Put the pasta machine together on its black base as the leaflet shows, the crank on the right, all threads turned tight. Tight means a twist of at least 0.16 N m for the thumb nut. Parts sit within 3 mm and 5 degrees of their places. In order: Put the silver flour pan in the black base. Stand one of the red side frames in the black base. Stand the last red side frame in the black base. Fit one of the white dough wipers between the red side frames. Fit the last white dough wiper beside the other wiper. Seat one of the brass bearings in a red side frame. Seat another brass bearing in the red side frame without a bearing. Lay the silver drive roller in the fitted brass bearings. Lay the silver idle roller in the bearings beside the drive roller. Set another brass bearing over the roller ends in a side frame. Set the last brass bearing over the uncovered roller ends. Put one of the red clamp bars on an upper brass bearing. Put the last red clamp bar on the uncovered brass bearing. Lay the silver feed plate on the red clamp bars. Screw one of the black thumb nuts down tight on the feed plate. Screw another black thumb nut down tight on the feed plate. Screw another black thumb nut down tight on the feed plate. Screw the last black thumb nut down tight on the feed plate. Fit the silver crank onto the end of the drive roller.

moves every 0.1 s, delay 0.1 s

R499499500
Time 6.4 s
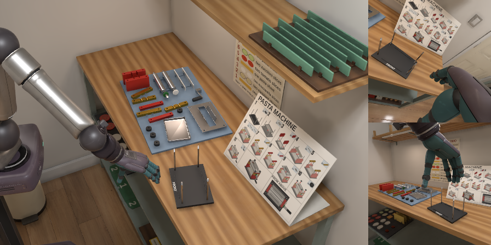C540 R462756492500600500598500518096t515488623i521606624m504606625r487607622l472604602e376645511

hold
Ri501500500r500489501l500498501
Ri502500500m501500500r500458494l502476507
Rm502500500r502437467l506446496
R499500499m502500500r503451448l507440468
Ri501500500l505464455
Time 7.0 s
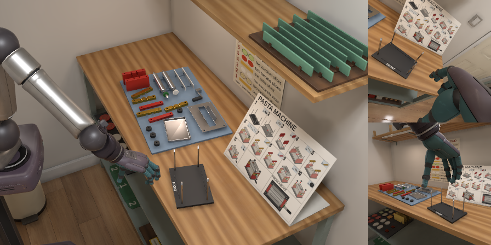C540 R462756492500600500598500518096t515488623i523605624m505606625r489548601l476560605e376645511

Rl501491466
Rl500501485
Rr500501495
Rl500500497
R501500502
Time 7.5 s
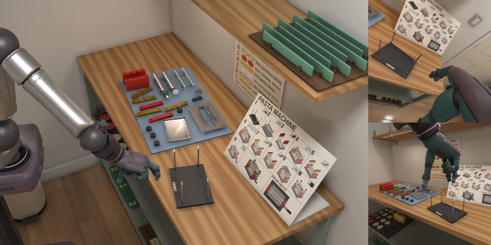C540 R462756492500600500598500518096t515488623i524605624m506606625r490540568l479539561e376645511

R505501506
R511503512500501500500
R516505518e513504507
R521507524501502499500e517505510
R525509530e521507514
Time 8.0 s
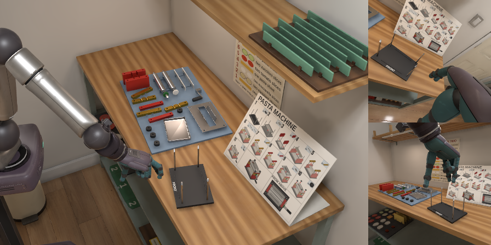C540 R466757496500600500599500517096t515488623i524605624m506606625r490540566l478539559e380646512

R528511538501502499500e523509517
R530513544500502499500e525510522
R531514552500502498500e525512527
R531515559e525514532
R530516566500502497500e523516538
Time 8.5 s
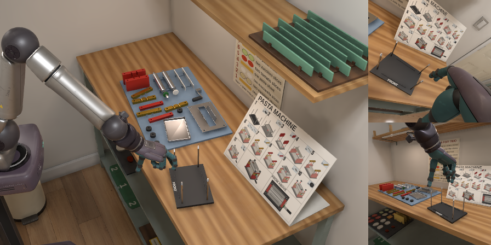C540 R476762511501600501599499514096t515488623i524605624m506606625r490540566l478539559e388649519

R527517572499502497500e520517543
R523517578499502496500e516519548
R519517582499501495500e512520551
R514517586500500494500e506522554
R508516588500500493500
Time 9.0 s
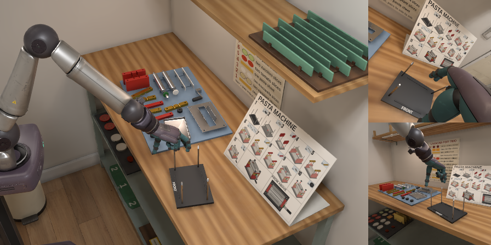C540 R488770545506600500599494512096t515488623i524605624m506606625r490540566l478539559e396658542

R502515588500499492500
R496513588500499492500
R492512584501499492500e486523550
R487510581502498492500e482522546
R484509574502498492500e482519537
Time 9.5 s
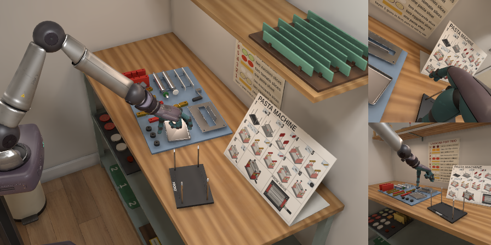C540 R489776581516599500598484513096t515488623i524605624m506606625r490540566l478539559e391668565

R481507567502497492500e479519536
R480506560502498493500e478518533
R481504551502498494500e479516528
R483504541502498495500e482514522
R486502530502498496500e485511517
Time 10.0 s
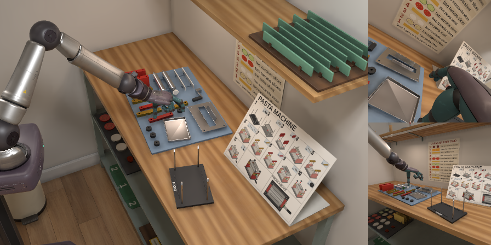C540 R481779607525597503595474515096t515488623i524605624m506606625r490540566l478539559e382675578

R490501520
hold
hold
hold
R499499499
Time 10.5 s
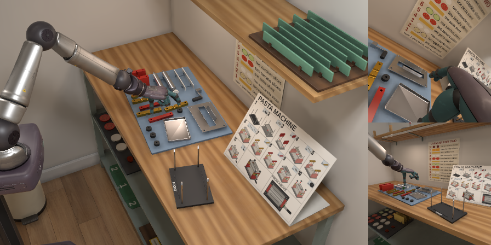C540 R478780614528596505594471516096t515488623i524605624m506606625r490540566l478539559e380677580

hold
hold
R498511498t500508501i500489501m500492500
R498524498t500512501i500485501m500488500
R498540497t500514501i500487500m500488500
R499549498t500512500i500489500m500488500
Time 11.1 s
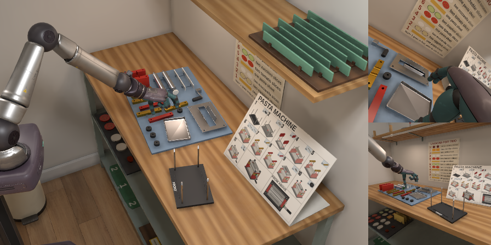C540 R478786614528596505594472516078t515500624i524591625m506595625r490540566l478539559e382680582

R499549498t500512500i500488500m500488500
R499543499t500513500i500488500m500488500
R499528499t500512500i500488500m500488500
Rt500510500i500488500m500488500
Rt500509500i500488500m500488500
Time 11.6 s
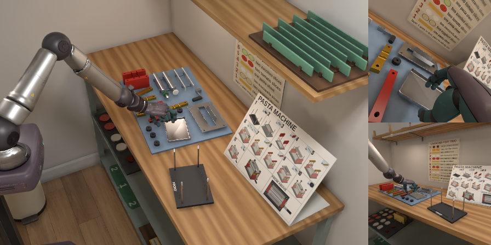C540 R478802614528596505594472516040t515518624i524572626m506575625r490540566l478539559e389689584

Rt500509500i500494500m500488500
Rt500510500i500494500m500495500
Rt500504500i500497500m500495500
Rt500504500
Rt500503499i500498499m500497499
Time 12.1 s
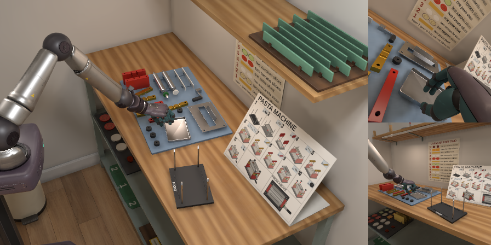C540 R478802614528596505594472516019t515529625i524563626m506564626r490540566l478539559e390690584

R498498498t501509497i499495498m500495498r500501498l501501498
Rt500501500i500501500m500499500r500501500l501500500
Ri500502501m500501501r500500501
Rl500500501
hold
hold
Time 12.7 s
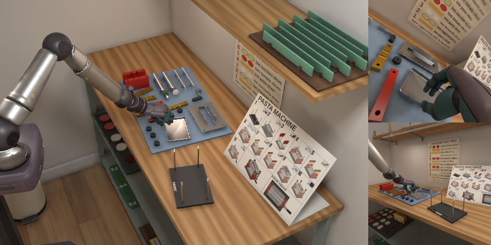C540 R478802614528596505594472516016t515531624i523562625m506562625r490540566l479539559e389689584

R499506498
R498514499
R498520499
R498520500
R499514499
hold
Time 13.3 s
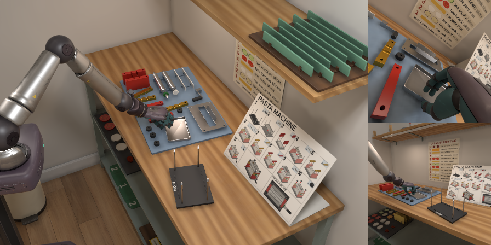C540 R477808614528596505594472516016t515531624i523562626m506562625r490540566l479539559e392694585

hold
hold
Rt500504501i500495500m500495500
hold
Rt500504501i500494500m500494500
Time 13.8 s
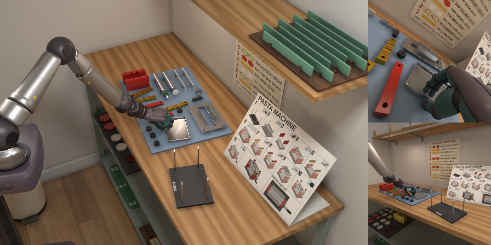C540 R477809614528596505594472516010t515535624i524560626m506560626r490540566l479539559e392694585

Rt500504500i500494500m500494500
Rt500505500i500494500m500494500
Rt500502499i500497499m500499499
Rt501508497i499496498m500496497r500500499l500500499
Rt501516493i498493496m499493495r500500497l500500497
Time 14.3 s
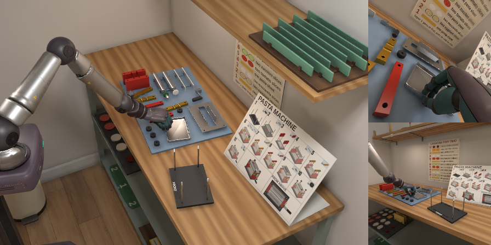C540 R477809614528596505594472516000t515539625i524554626m506555626r490540566l479539559e392694585

R499500499t502520491i497490495m499490494
R499493499t502519492m499490495r500500497l501501497
R499485498r500500497
R499476498r500500497l501501498
R499472498r500500497l500500498
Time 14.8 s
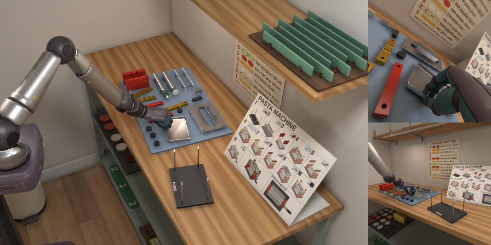C540 R477806614528596505594472516000t515541623i523554625m505554625r490540561l479540555e391692584

R499478499
Rr500500497l500500498
hold
hold
Rr499501499l500501499
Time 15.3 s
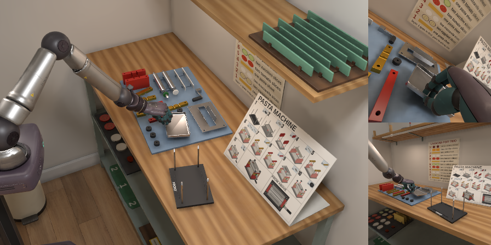C540 R477801614528596505595472516000t515541623i523554625m505554625r491540558l479540552e389688584

hold
R500494494
R501486488r500501499l500501499
R503474477500500501500
R505463466
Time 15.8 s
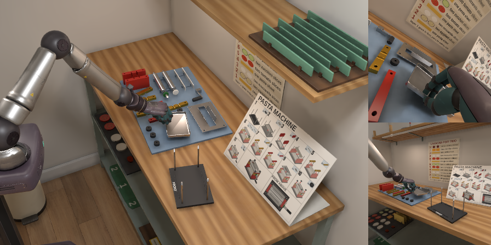C540 R478797611528596505595472516000t515541623i523555625m505554625r490542556l478542551e389685581

R506455456500500502500t502518493r500502499
R507453449499499503500
R508455446499499503500
R509458442499499503500
R510463439499499503500
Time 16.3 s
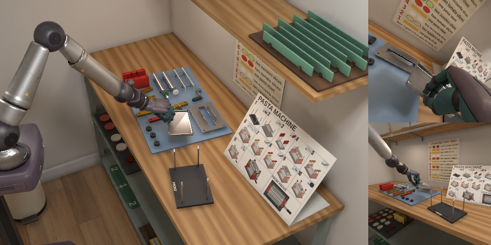C540 R481780592524597504595475518000t515542624i523555625m505554625r490543556l478542551e391667564

R510468436499499503500
R510474434499499504500
R510480432499499504500
R511486430499499504500
R511492429499499503500
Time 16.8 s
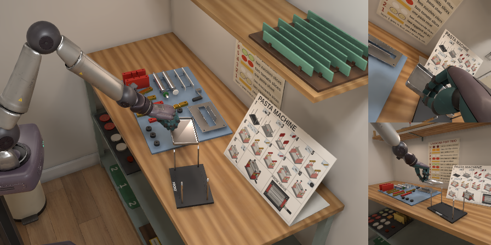C540 R486769565519598503596481519000t515542624i523555625m505554625r490543556l478542551e395657539

R511497430499498503500
R511501432499498503500
R509505441499499503500
R507511455
R504512472500500501500
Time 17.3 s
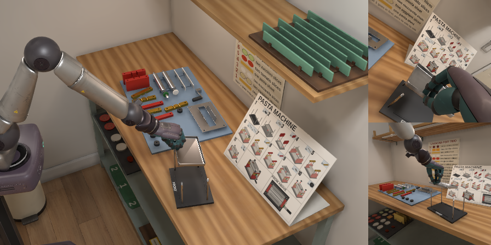C540 R491770539515599502597485521000t515542624i523555625m505554625r490543556l478542551e401656515

hold
R500504495
hold
Rt501517492
hold
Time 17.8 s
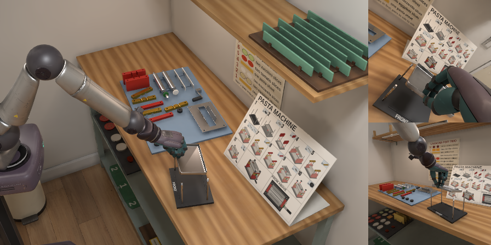C540 R491773536514599502597486521000t515542624i523555625m505554625r490543556l478542551e403658511

hold
hold
R500507500499500500500
R501517500498501500500
R501528500
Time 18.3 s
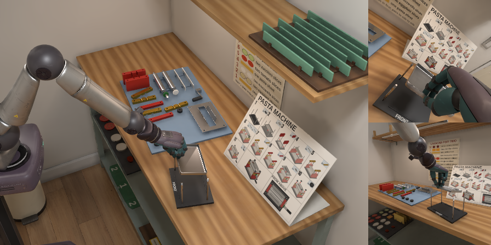C540 R491775536514599501597486521000t515542623i523554625m505554625r490543556l478542551e405659512

R501535500
R499543499499501499500
R499550499
R499551500e533535494
R499548500e530535492
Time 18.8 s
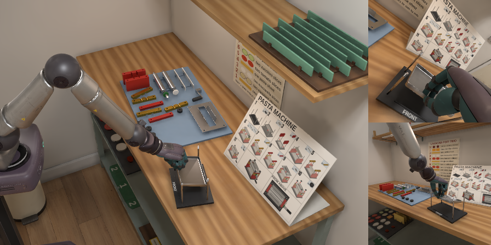C540 R492793536514599499597486520000t515542623i523554625m505554625r490543556l478542551e416670513

R499540499t501517493i499490496m500489494e524531493
R498532499
R499525499
R499520500
R499514499
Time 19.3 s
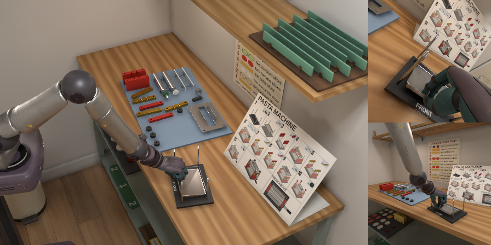C540 R492806536515599499597486520000t515541623i524554625m506554625r490543556l478542551e423679511

hold
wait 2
R500500499
R500498499500501501500
hold
R500498499500501500500
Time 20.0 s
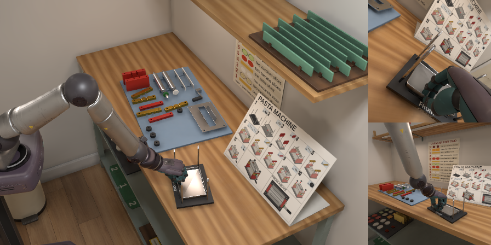C540 R492808536514599500597486520000t515540624i524553625m506553625r490543556l478542551e425681511

R499499499
R499500499
R499501499
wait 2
Rt501510497i499496499m499496498
Rt499500500i500499500m500499500
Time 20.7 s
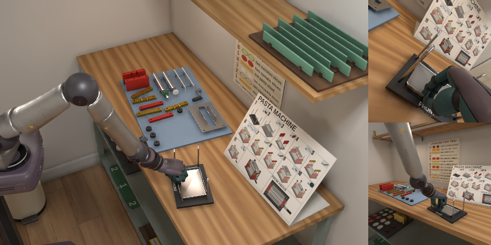C540 R492808536514599500597486519000t515540624i524553625m506553625r490543556l478542551e425681511

Rt500498500i500502500m500502500
R499500499t500496500i500504500m500504500
Rt500492500i501508500m500509500r500499502l500499501
Rt500490500i500508500r500496503l501497503
Rr500499505l500499504
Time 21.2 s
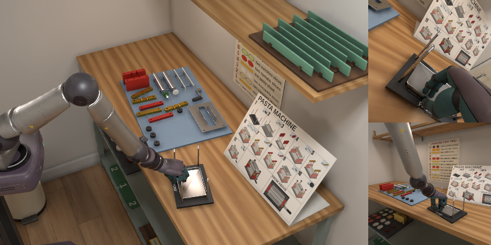C540 R492809536514599500597486519014t515532624i525561625m506562625r490541558l478541552e425681511

Rt500497500r500499504l500499503
R499499500t500499501r500501505l500501504
Rl501499504
R499495500r500500502l501499504
R499490500r500500502
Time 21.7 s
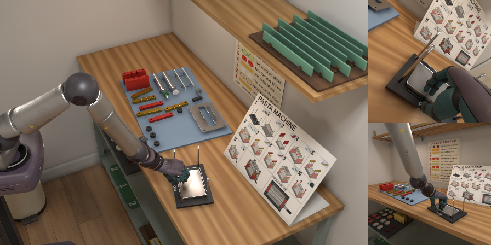C540 R492808536514599500597486519019t515529625i524563625m506563625r490541564l479539559e425681511

R499477499
R499461499t500501500r500499501
R499446499r500499501
R500436500
R499438500
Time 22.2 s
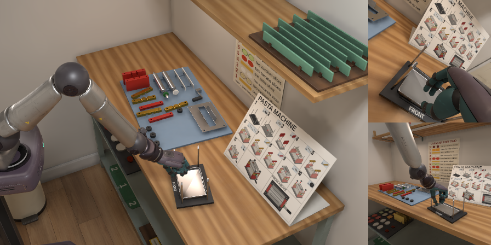C540 R492795536515599499597486519018t515530625i524563625m506563625r490540566l479539560e419673512

R499447500
R499464500
R499480499
hold
hold
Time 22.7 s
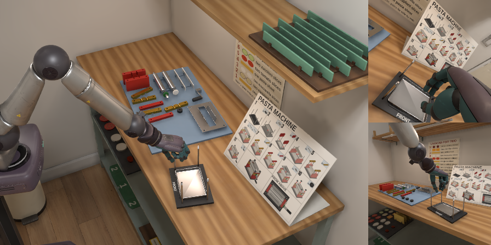C540 R492778536514599500597486519018t515530625i524563625m506563625r490540566l479539560e406660515

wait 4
R499500500
hold
hold
Rt500499500i500502501
Rt500490502i500512503m500507502r500499505l500500501
Rt500475502i499525503m500520503r499501525l501498514
Rt500465500i498535499m499531502r496528550l499510538
